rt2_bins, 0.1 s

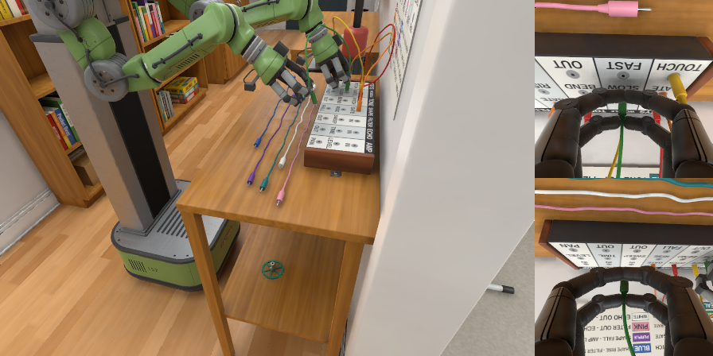R 570 -94 874, 76 7 -65, -9 100 0, 0, tips 19 -5 131, 18 4 132, -18 8 130, -18 -9 131. L 641 118 831, 54 0 -84, 0 100 0, 0, tips 19 5 131, 18 -4 132, -18 -11 130, -18 7 130. Base. Camera 687 -801 1183, -25 75 -61, 96 28 -4

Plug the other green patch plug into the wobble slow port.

0 128 128 128 128 128 128 255 128 128 128 128 128 128 128 128 128 128 128 128 128 128 124 128 128 128 255 128 128 128 128 128 128 128 128 128 128 128 128 128 128 128
